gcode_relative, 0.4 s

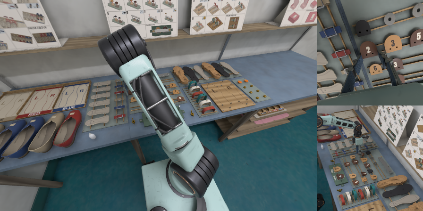R 593 163 31, 1 0 -100, 0 -100 0, 57. Base. Camera -5 116 552, 62 -16 -77, -25 -97 0

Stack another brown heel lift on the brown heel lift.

G91 G1 X-5.1 Y-3.7 Z21.1 A0.0 B0.0 C0.0 S45.5
